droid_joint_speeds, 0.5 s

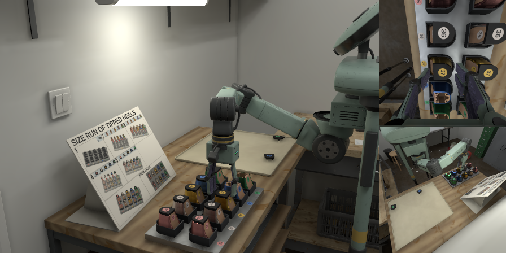R joints 2 112 -77 106 -65 96 17, 479 373 946, 0 0 -100, 100 1 0, 56. Torso joints 582. Base. Camera 83 1337 1451, 44 -85 -29, -89 -46 -2

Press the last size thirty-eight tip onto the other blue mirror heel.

[0.15, 0.02, 0.12, 0.10, 0.07, 0.05, -0.04, 0.53, 0.000, 0.000, 0.000, 0.000]
